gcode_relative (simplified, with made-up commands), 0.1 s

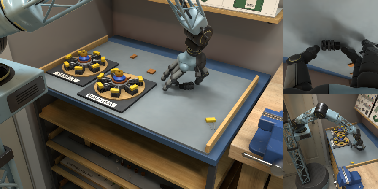R 705 -403 46, 26 17 -95, -55 83 0, 69, tips 0 -48 176, 30 102 173, 0 45 178, -30 101 174. Camera -413 -760 718, 75 39 -54, 46 -89 0

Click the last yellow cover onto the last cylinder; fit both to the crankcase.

G91 G1 X-1.5 Y-0.9 Z8.1 A0.0 B0.0 C0.0 S62.1
M100 (thumb) 0.0 4.8 0.0
M100 (index) 0.0 5.3 -4.4
M100 (middle) 0.0 -4.8 0.0
M100 (ring) 0.0 5.8 -4.9
